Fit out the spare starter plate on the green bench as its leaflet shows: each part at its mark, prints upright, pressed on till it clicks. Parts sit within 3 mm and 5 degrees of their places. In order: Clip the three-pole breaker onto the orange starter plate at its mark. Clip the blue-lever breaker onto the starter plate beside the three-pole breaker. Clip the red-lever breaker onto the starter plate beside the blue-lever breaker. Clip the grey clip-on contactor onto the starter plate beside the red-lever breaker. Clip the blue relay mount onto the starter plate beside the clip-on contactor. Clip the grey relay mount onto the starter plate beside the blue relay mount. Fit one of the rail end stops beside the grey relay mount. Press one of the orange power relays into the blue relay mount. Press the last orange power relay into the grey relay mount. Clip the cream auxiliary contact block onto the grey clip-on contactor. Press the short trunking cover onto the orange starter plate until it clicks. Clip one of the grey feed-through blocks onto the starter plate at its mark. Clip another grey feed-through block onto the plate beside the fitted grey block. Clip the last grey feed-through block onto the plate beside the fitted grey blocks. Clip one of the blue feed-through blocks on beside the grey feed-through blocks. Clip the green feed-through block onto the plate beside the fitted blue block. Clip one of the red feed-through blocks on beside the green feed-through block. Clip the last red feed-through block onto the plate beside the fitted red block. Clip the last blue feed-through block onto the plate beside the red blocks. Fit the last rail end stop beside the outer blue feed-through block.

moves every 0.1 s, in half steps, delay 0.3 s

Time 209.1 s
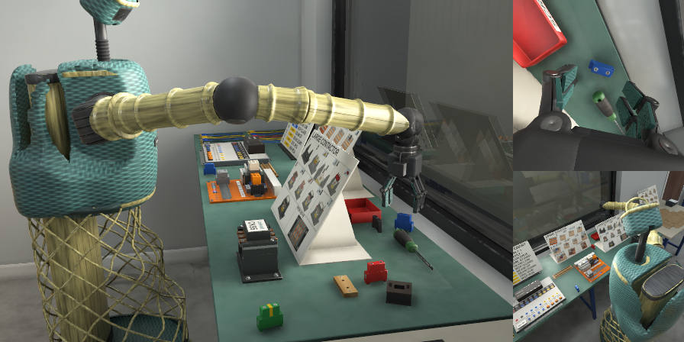C515 R601617577500600500579500439078e488535546

R499532503
R499520503500500500460
R498510501500500500472
hold
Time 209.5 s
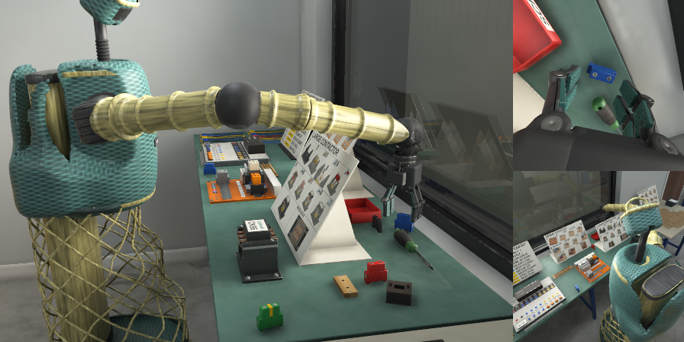C515 R601624577500600500578500438054e489539546

R498504501
hold
hold
R500492500
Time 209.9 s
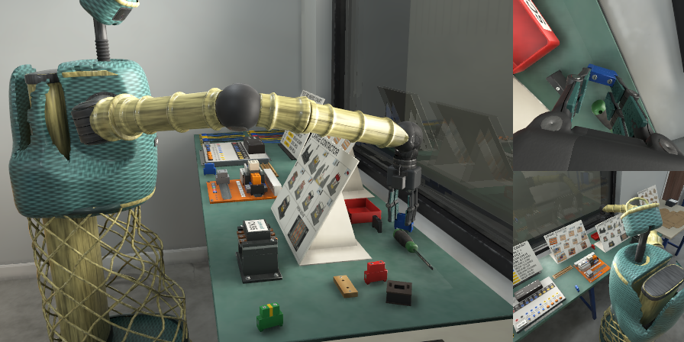C515 R601625577500600500578500438036e489540547

R499478503
R499462507
R497452517
R494438536
R491428552
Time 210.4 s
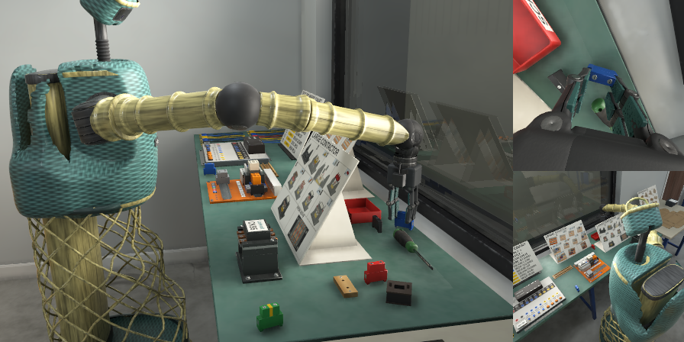C515 R601622578500600500578500438036e488538546

R485418564
R479416569
R474418569
R472422570
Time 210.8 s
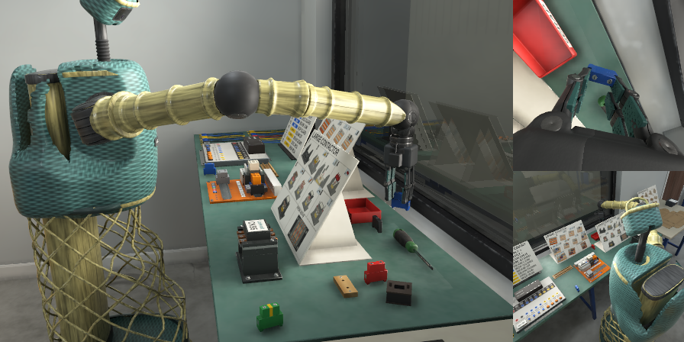C515 R599605590500600500578500438036e488529548

R468424574
R463426574
R458428572
R451432571
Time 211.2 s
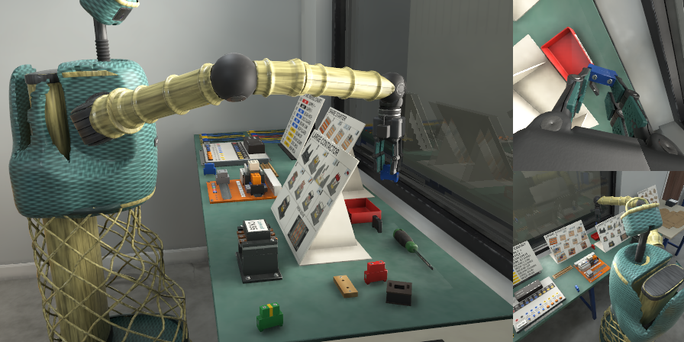C515 R594590603500600500578500438036e486519550

R446436570
R442440570e486466504
R436446571e485468500
R428454568e484468498
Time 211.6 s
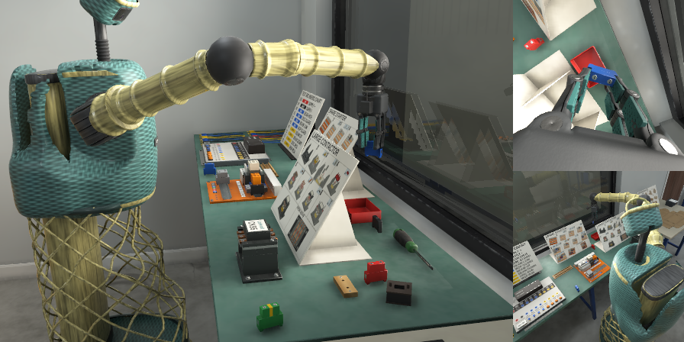C515 R583575618500600500578500438036e483510552

R422460566
R416468562
R411476560501494502500
R407486555501488502500
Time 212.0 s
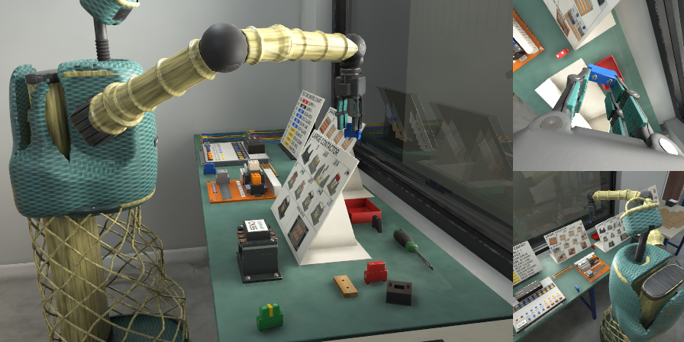C515 R568565633501600500578499438036e480502552

R405496552501480502500
R403502548501474502500
R401512543501468502500
R400520541501464502500
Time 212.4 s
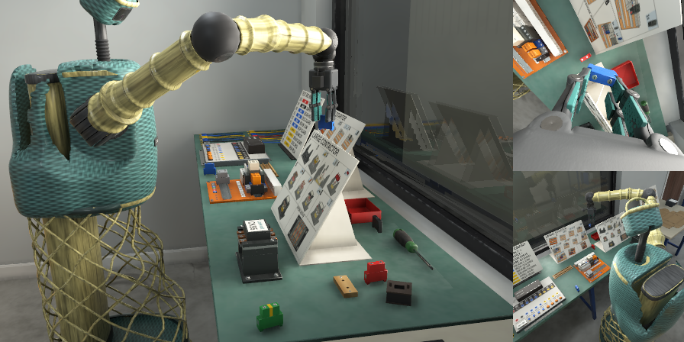C515 R549562645501600500583499445036e475497550

R403528537501462502500
R406532534501462502500e500512489
R407538531501462502500e503516492
R407544531501462502500e505514498
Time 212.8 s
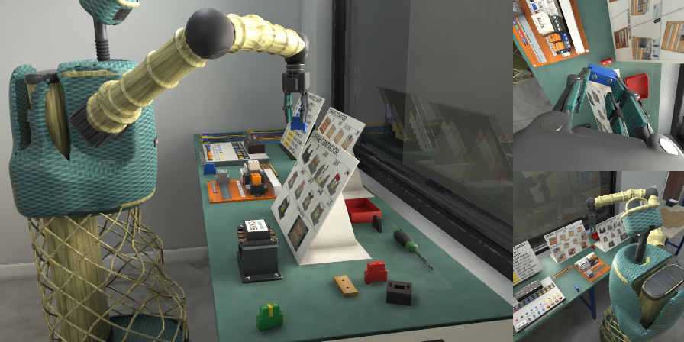C515 R527565654501600500595499468036e473496548

R407550531501464502500e510514502
R409554532501466502500e514514507
R413556531501470502500e517514514
R416560532501476502500e522514521
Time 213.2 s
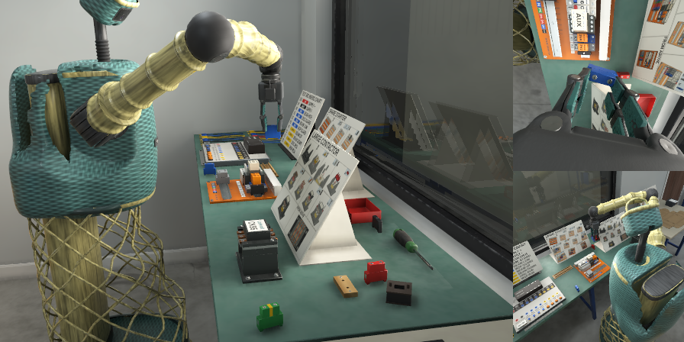C515 R507575661501600500600499495036e474498547

R417564535501484502500e527512530
R421566538501492502500e532510541
R426566540e534510551
R429568543e539512561
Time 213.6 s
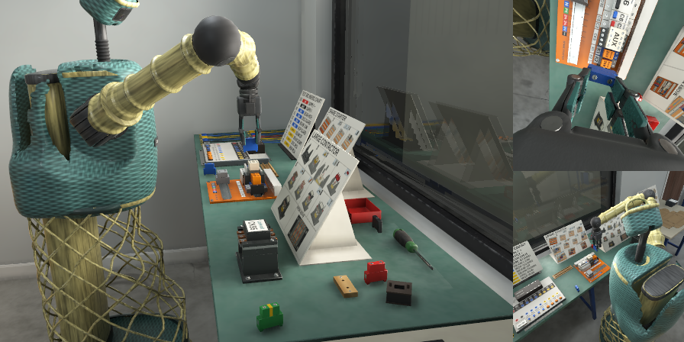C515 R487590669500600500599500513036e479501552

R435570549e545514574
R442570557e548518586
R457566559
R469558558
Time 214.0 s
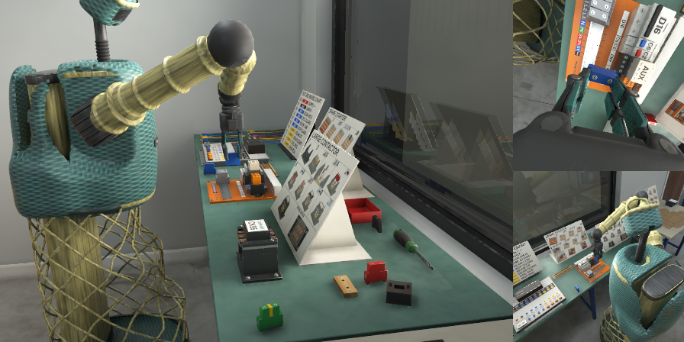C515 R472605679500600500599500514036e487503566

R484542542
R494528525
R500512509
hold
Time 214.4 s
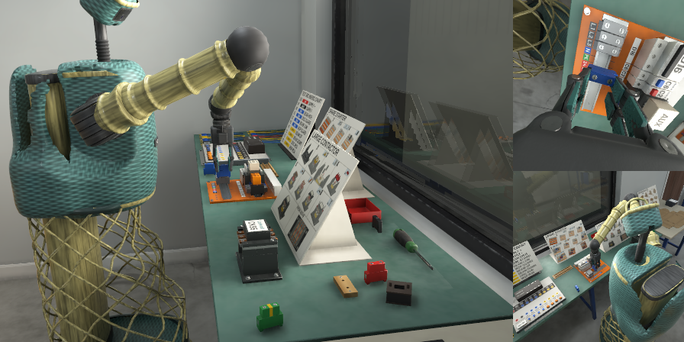C515 R466616690500600499599500514036e495507584

R500498500
hold
hold
R500500500
